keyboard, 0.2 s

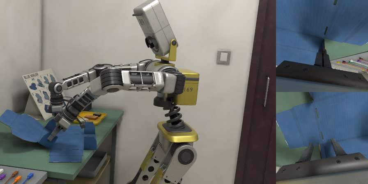R -390 528 1625, 8 100 1, 18 0 -98, 60. L -371 514 1399, -59 80 -10, 17 0 -99, 2. Base. Camera 1376, 1 19 98, 100 -7 0

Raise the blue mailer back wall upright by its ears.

L> d9 f1 w2 k1 j8 x2
